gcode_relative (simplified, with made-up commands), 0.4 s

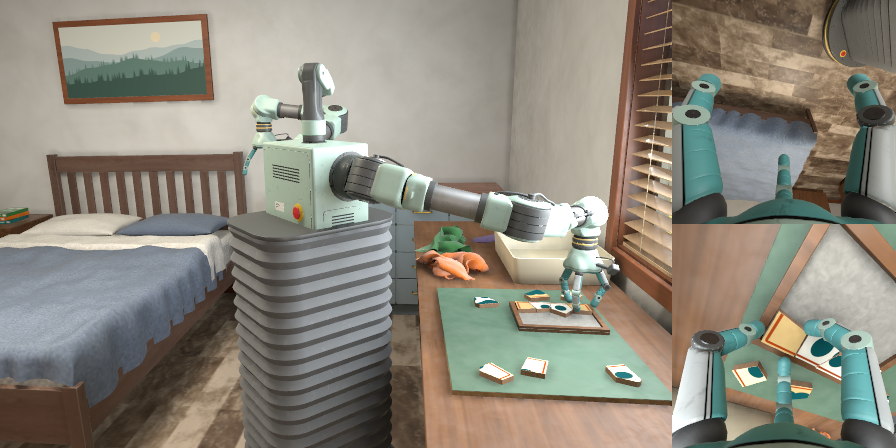R 528 -494 46, 0 -1 -100, -75 66 -1, 52, tips 0 -33 146, 30 17 147, -30 18 146. L 165 587 323, 0 0 -100, 0 -100 0, 142, tips 0 82 147, 71 -41 147, -71 -41 147. Base. Camera -708 -1206 584, 54 81 -23, 83 -56 -3

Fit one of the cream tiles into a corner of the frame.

T1 G91 G1 X-61.9 Y-9.2 Z15.2 A0.2 B0.5 C19.4 S66.5
T1 M100 (thumb) 0.0 -3.5 0.0
T1 M100 (index) 2.5 1.4 0.0
T1 M100 (middle) -2.3 1.2 0.0
T2 G91 G1 X0.3 Y0.2 Z-0.2
